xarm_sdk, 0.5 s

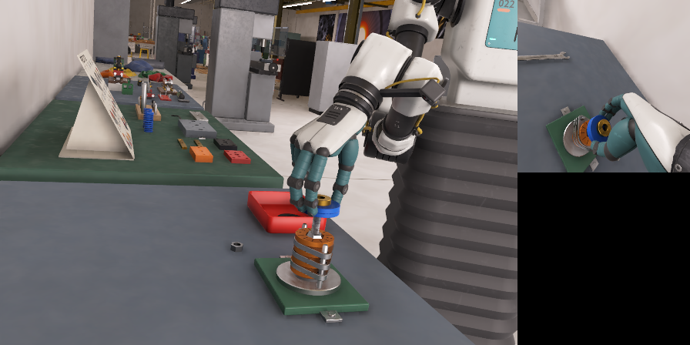R 511 -313 134, -2 -1 -100, 82 -57 -1, 46, tips 15 15 124, 24 75 125, 6 76 126, -10 43 56, -22 42 51. Base. Camera 1173 -292 333, -95 -17 -25, -20 97 11
arm.set_servo_cartesian([511.1, -312.6, 134.3, -179.5, 1.1, 55.0])
arm.set_gripper_position(407)
arm.move_thumb(15.1, 14.6, 124.4)
arm.move_index(23.6, 75.3, 125.2)
arm.move_middle(5.5, 75.9, 125.6)
arm.move_ring(-10.1, 43.2, 55.7)
arm.move_little(-22.1, 42.2, 50.9)
base.move(0.0, 0.0, 0.0)

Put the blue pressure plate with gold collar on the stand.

arm.set_servo_cartesian([510.8, -312.7, 121.4, -179.5, 1.3, 55.0])
arm.set_gripper_position(277)
arm.move_thumb(15.8, 34.3, 121.1)
arm.move_index(22.6, 66.2, 123.5)
arm.move_middle(6.3, 65.7, 123.1)
arm.move_ring(-10.4, 42.6, 55.9)
arm.move_little(-21.8, 42.2, 51.0)
